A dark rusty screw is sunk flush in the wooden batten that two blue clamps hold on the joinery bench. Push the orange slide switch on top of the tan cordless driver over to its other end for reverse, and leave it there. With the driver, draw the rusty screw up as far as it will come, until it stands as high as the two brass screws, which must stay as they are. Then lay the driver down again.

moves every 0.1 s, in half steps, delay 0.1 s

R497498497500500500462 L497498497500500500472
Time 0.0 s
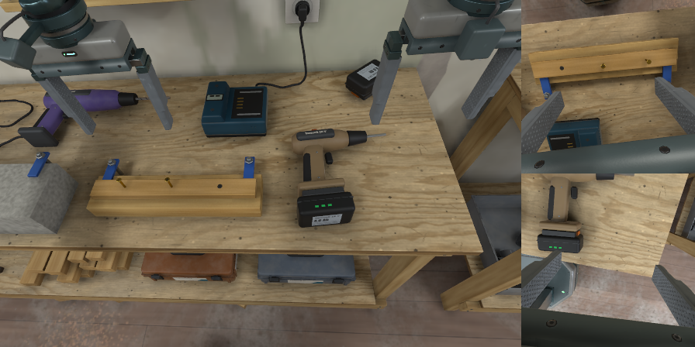C556 R552592334500600500600500500128e574511252 L433596341500600500400500500128e352540318

R503506495504502501500 L499498498497494497500
R510518491513508501500 L501498498494486493500
R518536483526516503500 L504498499488472487500
R522552473542522509500 L508498500482456480500
R511554470546522519500 L511496501479448477500
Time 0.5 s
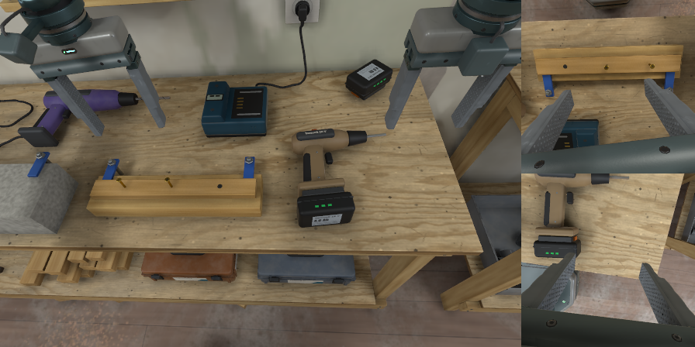C556 R554596333499600508600501495090e578514248 L434596342505600496401504490100e351541318

R495542472544518525500 L512496499479448477500
R484528478538514527500 L511496501482452478500
R481518482530510525500e556658431 L507498504482456480500
R478512489522506521500e542660457 L507498504483460482500
R476506494517502516500e524606473 L507498502483462484500
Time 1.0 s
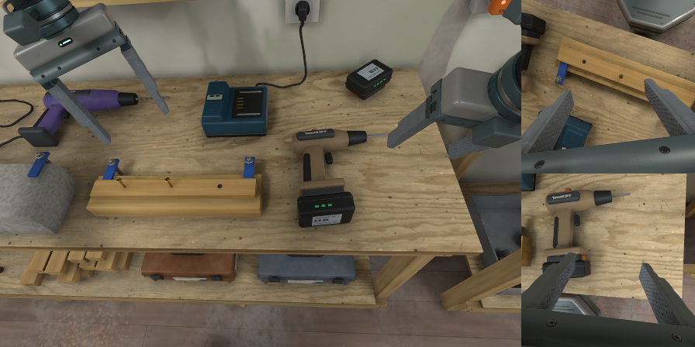C556 R554604328485592537597521486090e595542225 L436596342523596487412515456100e344546318

R478502496514502515500e506522467 L509496502483462484500
R481498493517504518500e492454448 L507496502479458483500
R480494489523506525500e486432431 L507496502474452480500
R477488492530508533500 L511494501467448478500
R473482501537510544500 L514492505463444477500
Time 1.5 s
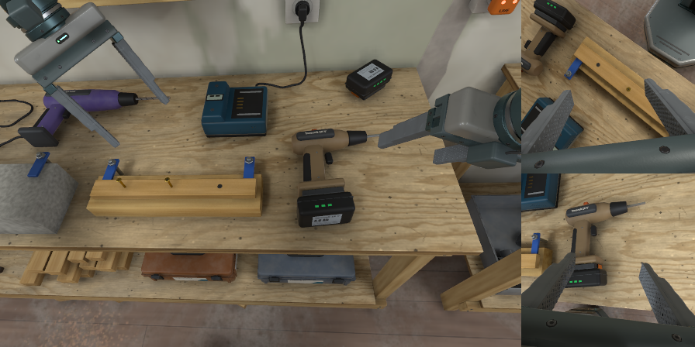C556 R550604327474583549592536487090e596548216 L438595343539590483431516429100e338551317

R478474516545512552500 L516492506456442477500
R483466536549514557500 L515492508452442476500e462542491
R492462556551514557500 L514492507448442477500
R498466575545510552500 L512492507446446477500
R491474596537502544500 L512492507442450478500
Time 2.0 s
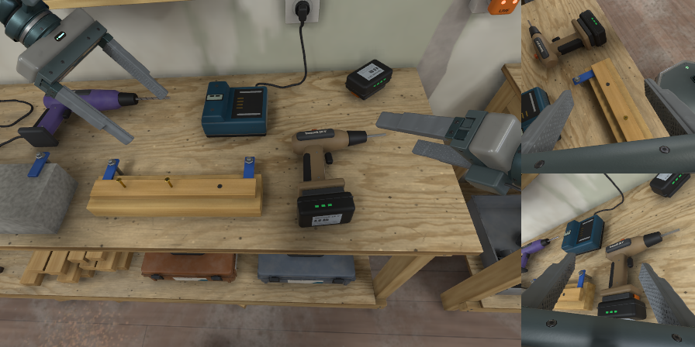C556 R546599333453549573571570498090e596549202 L442594345562575477468497405100e330559315

R463480616525486533500 L512490507440454479500
R427488619513468519500 L511490510437456480500
R390498598499452502500 L510488508435458480500
R370514562484444488500 L508488508433460481500
R369534521470444473500 L508486506431464481500
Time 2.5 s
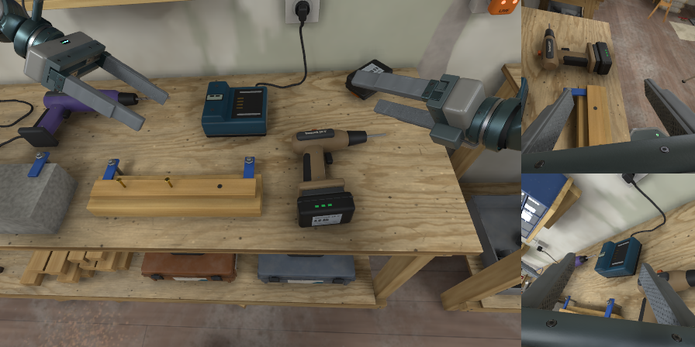C556 R534597355433531567556581517090e599569223 L445593347580553471496458409100e325569314

R383556490459448461500 L509486504429470482500e495550495
R407576469450454451500 L510486506427474482500
R430592457446462444500 L510486508425476483500
R456600452444472437500 L508488508425478483500
R479604452445482428500 L506488509425480483500
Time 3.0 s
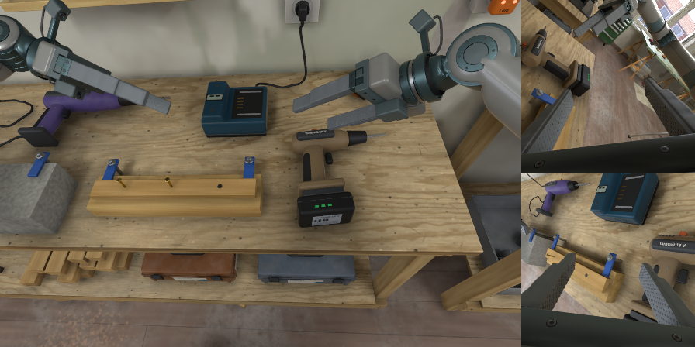C556 R513611352431567527572568516090e592576253 L447590349591527469504418443100e323579312

R499600459451492418500 L505488509429482484500
R515590471461502415500 L505488509436484484500
R526572489473512416500 L504490507449488489500
R527554501486516425500 L501492504464492491500
R522534506493514442500e452478569 L500494500
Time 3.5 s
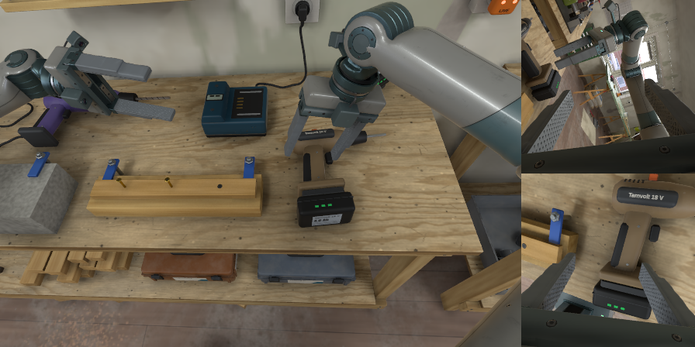C556 R514630346478597501597522502090e581574276 L448588351596503473499401485100e322590310

R516520506498510461500e464480549
R509510502
hold
hold
R499498498499500498500
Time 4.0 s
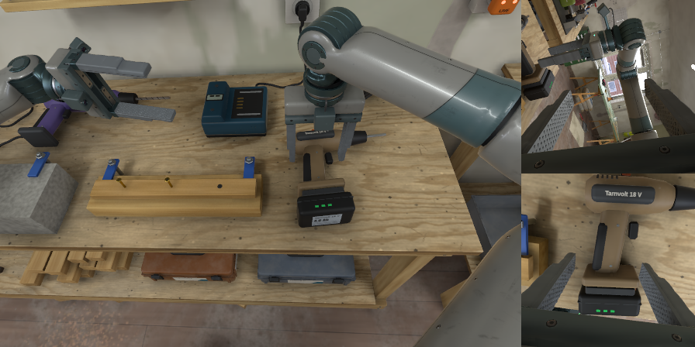C556 R517634348500600500600500496090e575570285 L448588351597500474497400490100e322592309

hold
hold
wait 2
R499496496
R497496495 L498496494
hold
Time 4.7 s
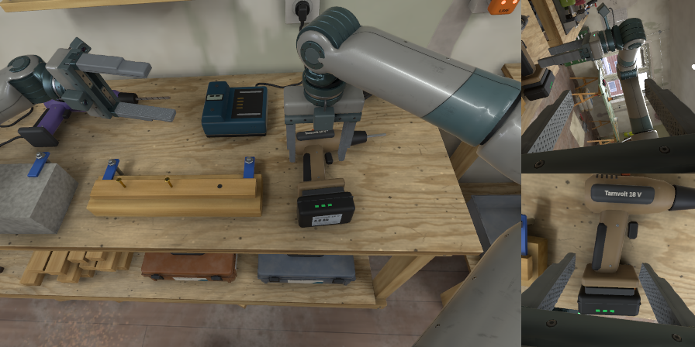C556 R517634348500600500600500496090e574570285 L448588351597500474497401490100e322592309

hold
hold
R499510496500500500495
R499528498
R501554496
R499574498500502500500
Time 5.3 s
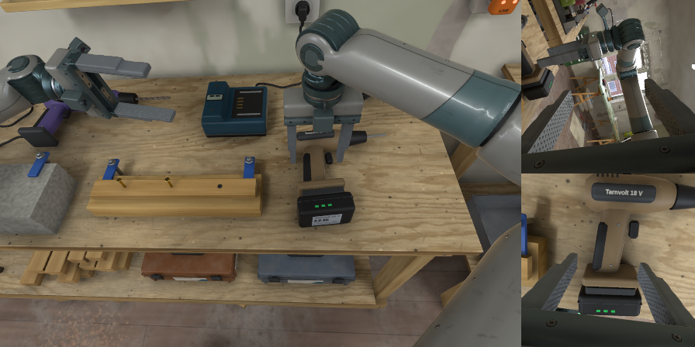C556 R516635347500600500600500496085e574571285 L448588351597500474497401490100e322592309

R499584498
R499580498
R499566498
R497554497
R498538499
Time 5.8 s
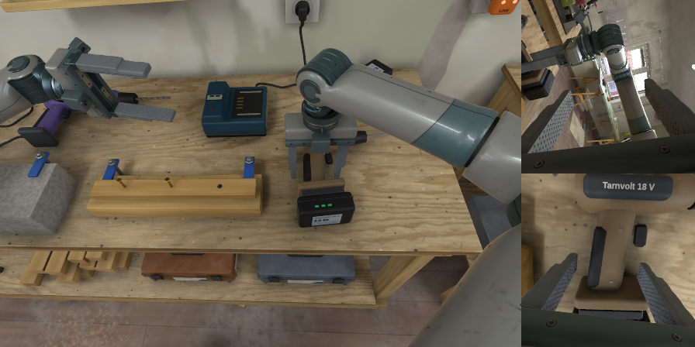C556 R517651347500600499600500495085e574578285 L448588351597500474497401490100e322592309

R498526499
hold
hold
hold
hold
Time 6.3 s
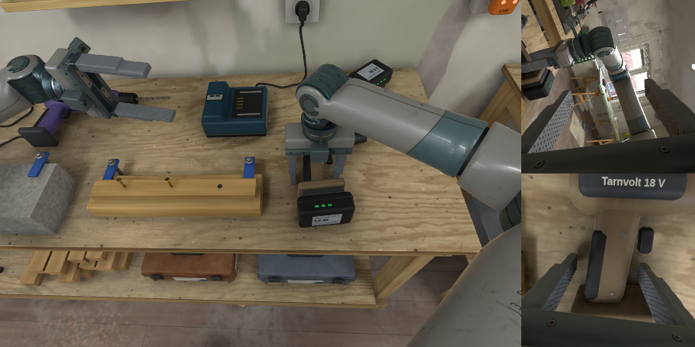C556 R517657347500600500600500495085e574581285 L448588351597500474497401490100e322592309

R499498496502500499460
R499498496502500499460
R499498498500500500460
R498498499500500500460
R498498499500500500490
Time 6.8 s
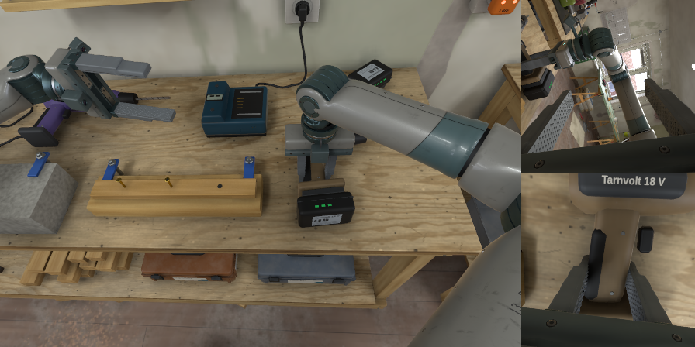C556 R517657347500600500600500495046e574581285 L448588351597500474497401490100e322592309

R498498499500500500490
R498498499500500500490
hold
R498494499
R498480499e497488505
R498458499501500502500e499476504
R489420499500500506500
R481382499503502512500
R470346496505504519500
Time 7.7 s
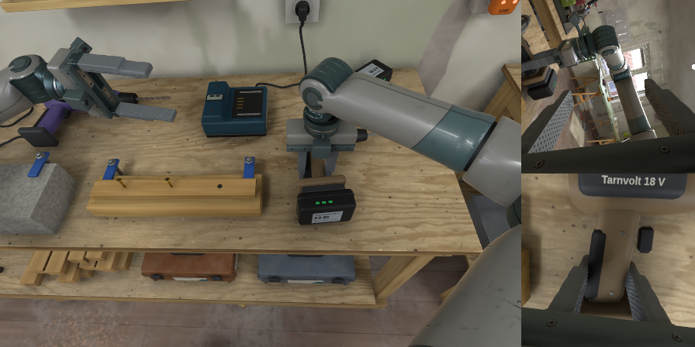C556 R516652347497600499600503495046e574579284 L449588351597500474497400490100e321592309

R461340494507504527500
R446344492507506533500
R432356487508506539500
R416374481508508544500e512478482
R408388475508506545500e512484482
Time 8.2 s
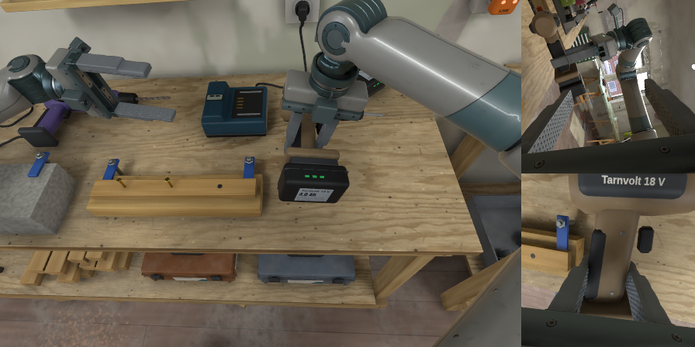C556 R506624346475597502596525491046e578571280 L449588351597500474497401490100e321592309

R403402470508508545500e514496482
R402410468508506545500e514502482
R406414465506508546500e511506480
R410418464506508546500e516510475
R414420465507508548500e514514475
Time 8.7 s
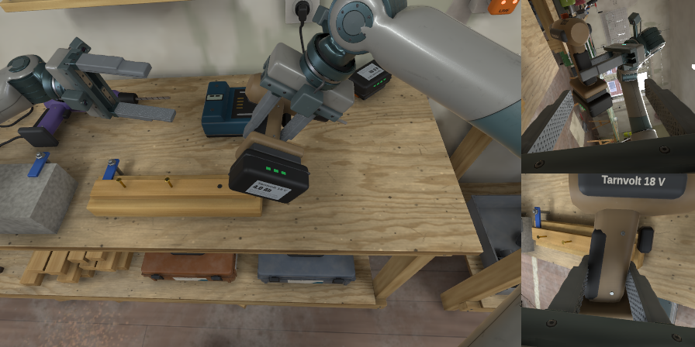C556 R487607340445583508582555488046e581570275 L448588351597500474497401490100e321592309

R418422464507506548500e516516473
R424424463507506548500e518518468
R427426462507508548500e516520469
R431432461507508548500e518524466
R435436459507508548500e516524467 Le505496505
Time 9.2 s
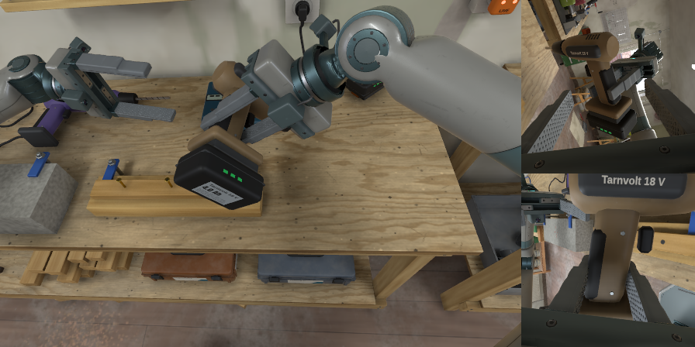C556 R473595333423562513561578486046e585574269 L449588351597500474497401490100e321591309

R439438458507508548500
R441442458509508547500
R445448457507508548500
R449454456507508548500
R453462457506508546500
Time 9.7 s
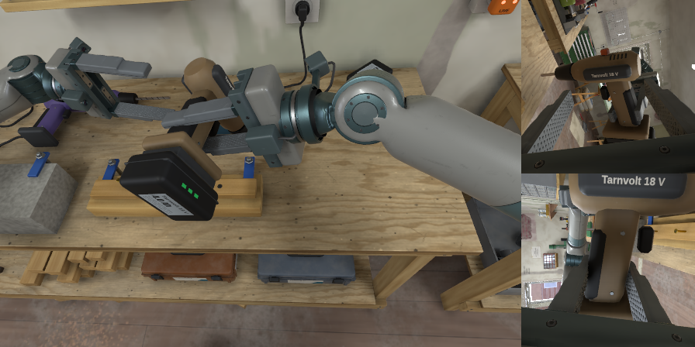C556 R459584325407529521527595487046e589579261 L448588351597500474497401490100e321591309

R458472460505508542500
R463496464506506536500
R471518470504504530500
R480538480503502520500
R489544489
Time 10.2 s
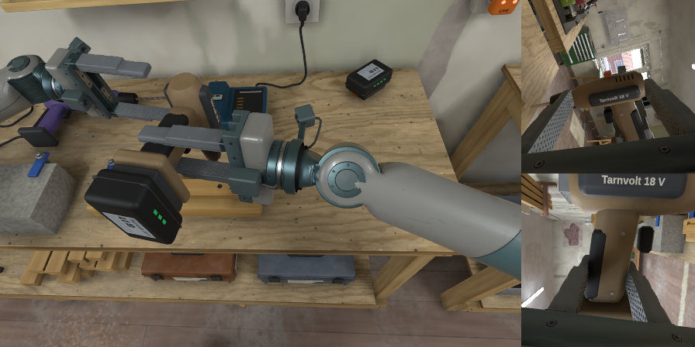C556 R452584318403503525500599489046e589590257 L448588351597500474497401490100e321591309

R494536493
R497526495
hold
hold
hold
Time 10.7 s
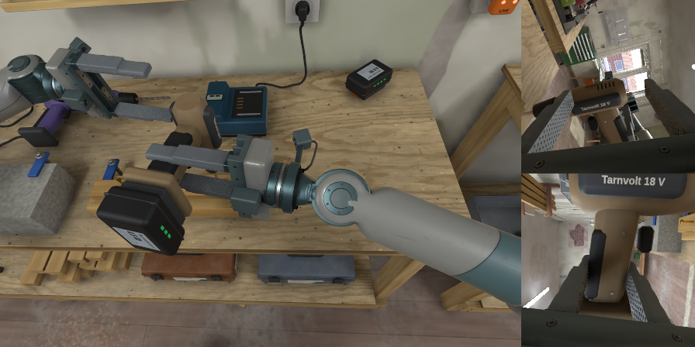C556 R451591317403500526498599489046e588599254 L449588351597500474497401490100e321591309

hold
hold
hold
hold
R495490495
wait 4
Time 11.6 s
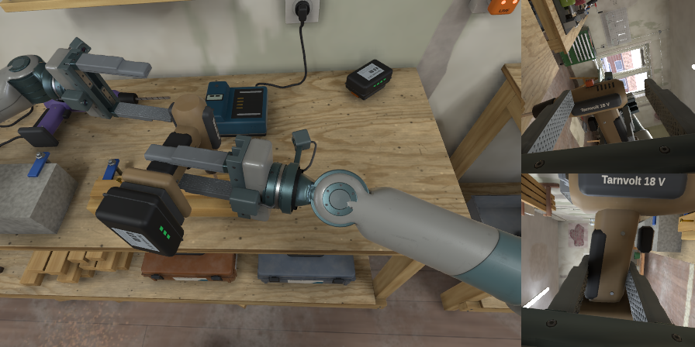C556 R451591317403501525498599489046e588599255 L448588351597500474497401490100e321591309

L509496494504500499497
L522496490510500497500
L543498484517498493500
L561498479521498492500
L568498475519498493500
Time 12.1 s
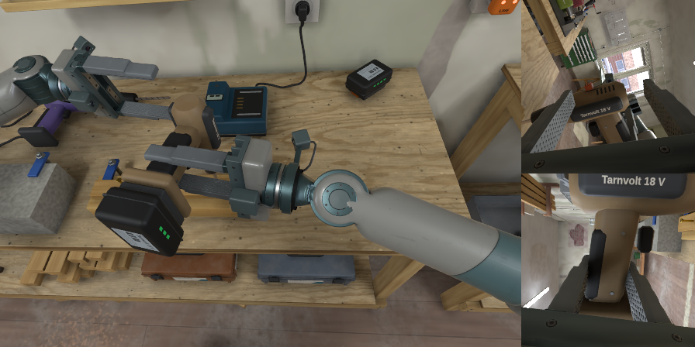C556 R451591317403501525498599489046e587599255 L453588350597500474496401484097e323591310

L568496475
L559496480508498498500
L547496483
L534498487
L522498488
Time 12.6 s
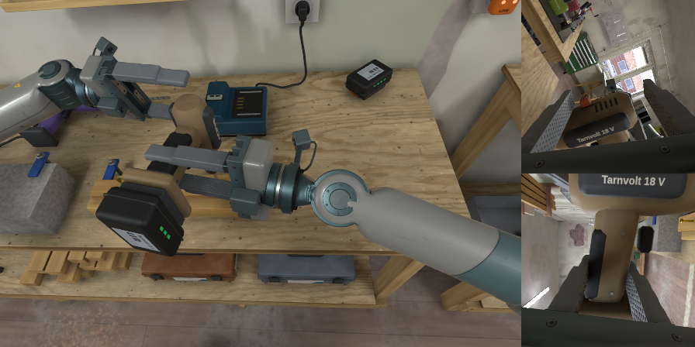C556 R451591317403501525498599489046e587599255 L466588347597499475493403477097e331594313

hold
hold
hold
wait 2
L497496497500500500460
L497496497500500500460
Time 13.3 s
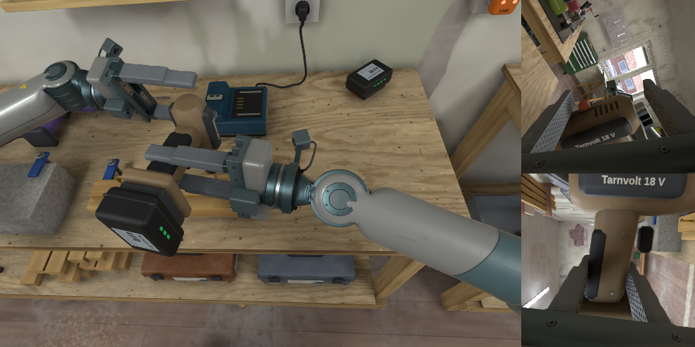C556 R451591317403501525498599489046e587599255 L468588346597499475493403477097e332594314

L497496497499502498469
hold
hold
hold
L497496495500500500530
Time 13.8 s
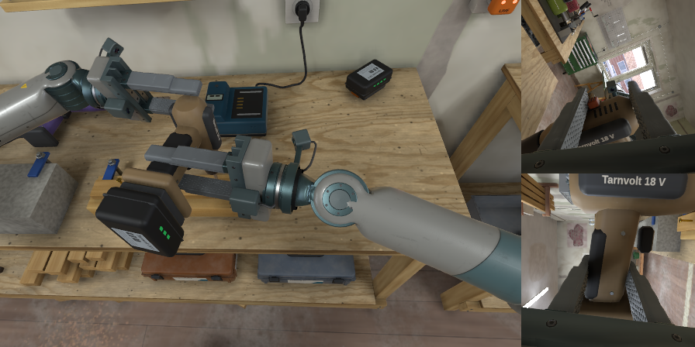C556 R451591317403501525498599489046e588598255 L468588346597499475493403477056e333594314

hold
hold
hold
L495498497
R497492497 L482498501
L460498505
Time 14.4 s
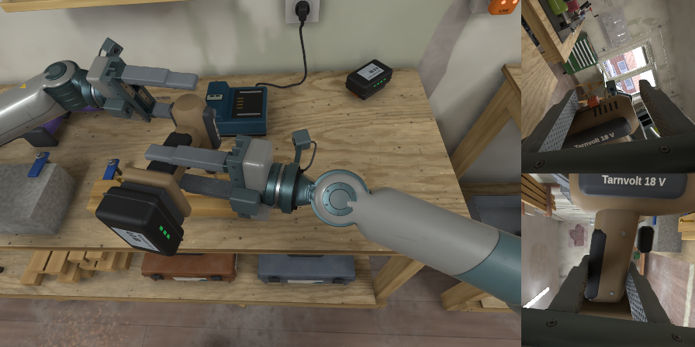C556 R451591317403501526498599489046e587599255 L468588346597499475493403478086e333594314

L425500512
L398504507496500501500
R497494497 L403520470485502504500
R497498497502502501500 L424536425473502507500
R499504496 L459546393468502511500e428510455
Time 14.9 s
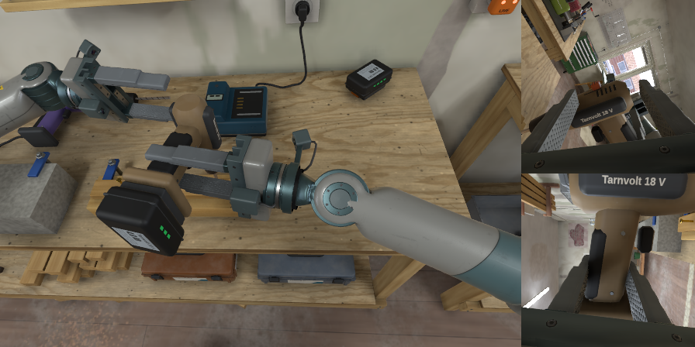C556 R451591317403501525498599489046e587599255 L454589347597499475494402480086e323595309

R501508496 L488542385468502511500e447508465
R501506496502502501500 L524530406477502508500e484508488
R499504496 L555518433486502504500e522508511
L566506459
R499496496502500501500 L563500473498502501500
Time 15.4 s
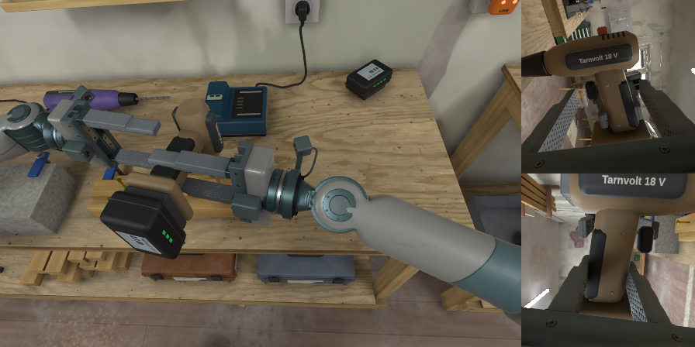C556 R451594317404500527497599490046e587602253 L453597328597500475500400499086e314597303

L547498481
L531496485
L516498490
R495492497
hold
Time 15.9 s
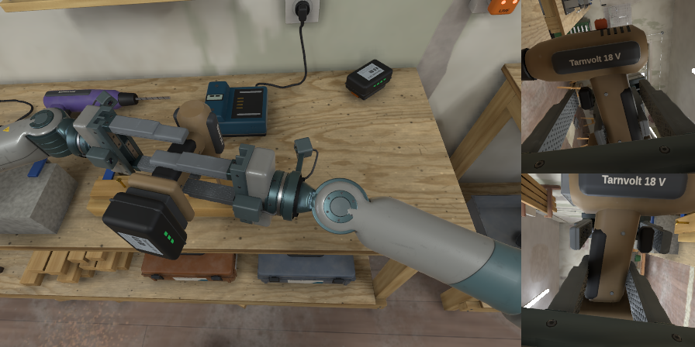C556 R451594317404499527497599490046e587602253 L463597325597500474500400500086e320597307

hold
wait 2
R497494495 L499500496
R498498494 L499504496
R498502494 L499508496
R497502497 L497508497
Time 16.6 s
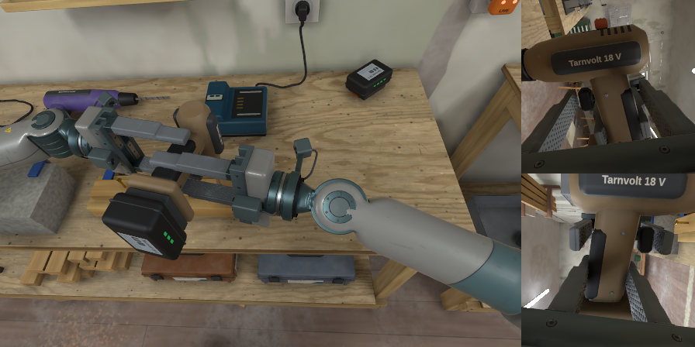C556 R451595317404499527497599490046e587603253 L464598324597500474500400500086e321597307

R497500497501500502500 L497506497498500501500
R497498497499500502500 L497504497
R497496497
hold
hold
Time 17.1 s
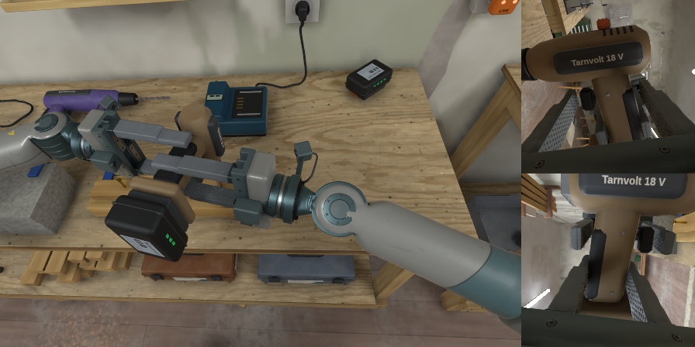C556 R451596316404499527496599491046e587604252 L464600324597500474500400501086e321598307

hold
L497500497498500501464
R498498499496500501500
R498498499494500502500 L497500497496500501500
L499508498
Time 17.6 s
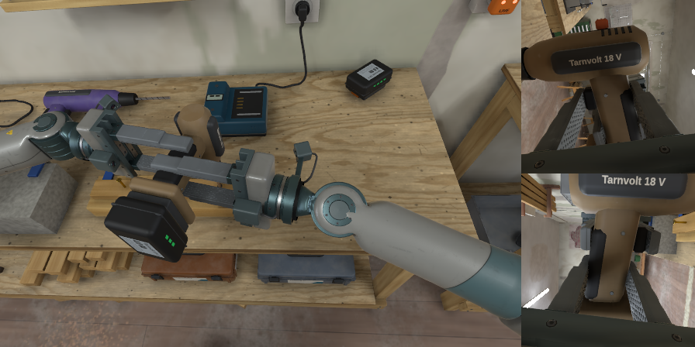C556 R451596316404499527497600491046e587604252 L463599324597500474500400501061e321598307

R498498501493500504500
R501498502 L500508500
R501496502 L500508500
R499496502 L501506502
R499496502
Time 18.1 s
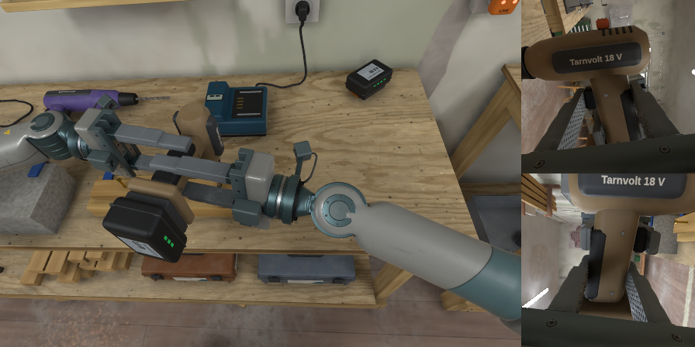C556 R451595316404499527497600491046e587604252 L463598324597500474500400501061e321597307

R499494502 L500506500
L500506500
R500494500 L500504500
R500494500 L500504500
R500492500 L500504500
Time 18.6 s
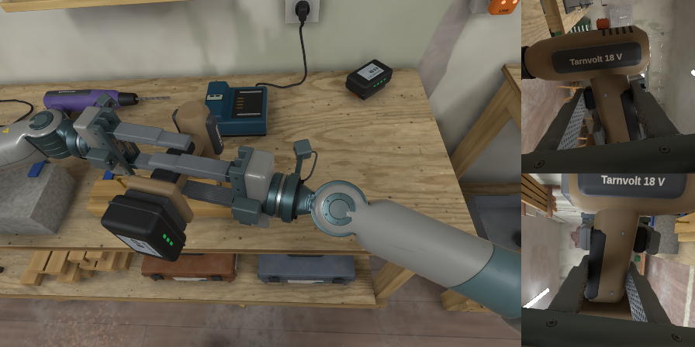C556 R451594316404499527497600491046e587603253 L463597324597500474501400502061e321597307

L500504500
R498492501 L500502500
R498492501
R498492501 L500502500
R498492501 L499502498
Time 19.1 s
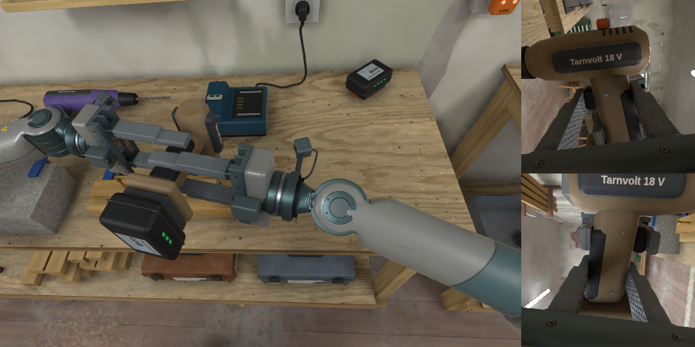C556 R451593316404499527497599491046e587602253 L463596324597500474501400502061e320596307

R500492500 L499502498
R500492500 L499502498
R498492501 L499502498
R498492501 L499502498
R498490501 L499502498
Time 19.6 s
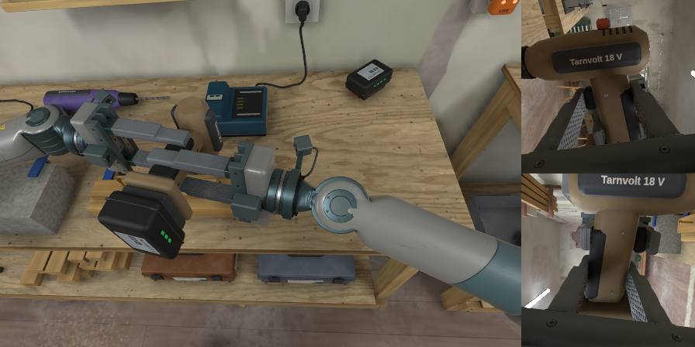C556 R451592316404499527497599490046e587601253 L463595324597500474501400502061e320595308

L499500498
R498490499
R499490498 L499500498
L499500498
R498490499 L499500498
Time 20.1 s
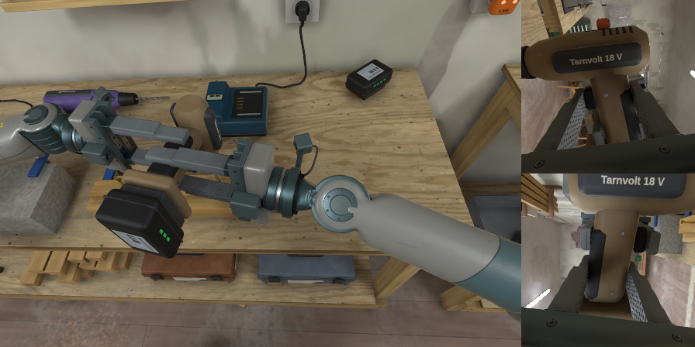C556 R451591316404499527496599490046e588600253 L463594324597500474501400502061e320594308

R498490499 L499500498
R498490499 L499500498
R498490499 L499500498
R498490499 L499500498
R498490499 L499500498
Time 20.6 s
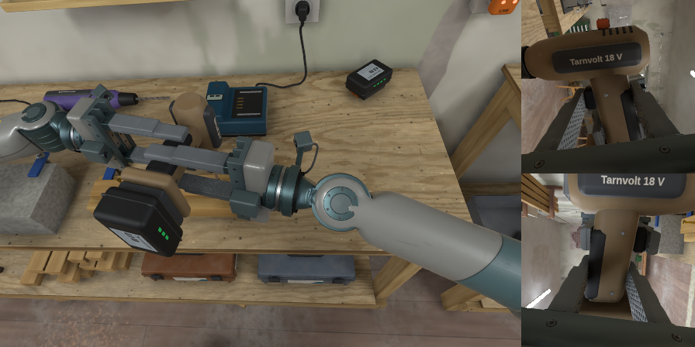C556 R451590316404499527496599490046e588599254 L463593324597500474501400502061e320594308

R498490499 L499500498
hold
R498492499 L499502498
hold
hold
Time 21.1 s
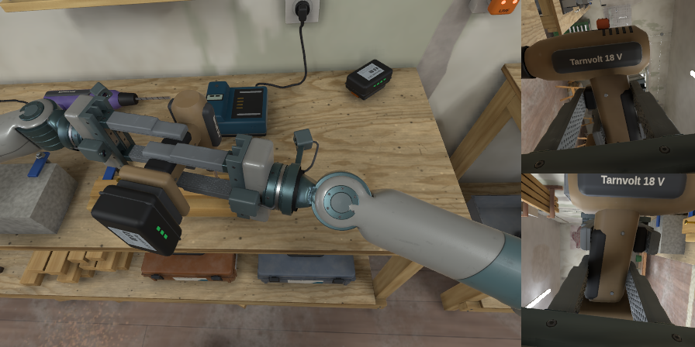C556 R451589316404499527497599490046e588598254 L463592324597500474501400502061e320593308

hold
R499494498499500502500 L499504498502500499529
R498492499500500500500 L499500498504500499500
R498486499 L499492498
R498480499502500499500 L495480497503500497500
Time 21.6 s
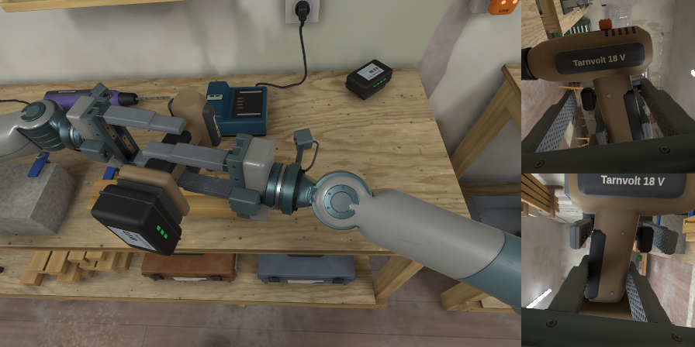C556 R451589316404499527496599490046e588598254 L464592324597500474501400502091e320593308

R499472498 L484480500
R499464496 L464480506502500499500
R497454495e502470514 L433474514
R498450499503500497500e506458515 L404468522
R509456510502496485500e509440516 L387466526
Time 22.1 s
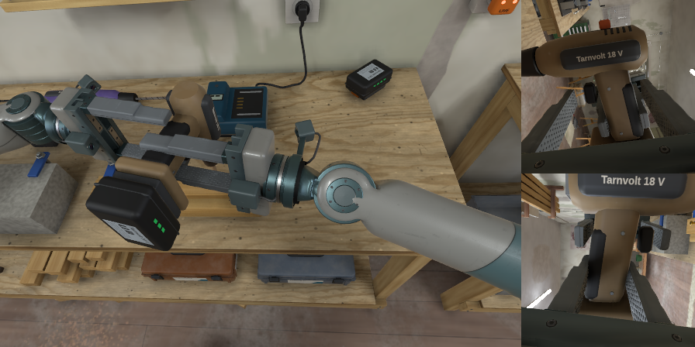C556 R452584317404500527497599490046e589594255 L457588326597500474500400500090e317591307

R521470523501494473500 L387468526
R534490534498494463500 L406474521
R541506539497496457500 L434480516
R548518539498496455500 L462488506
R550524538498494455500
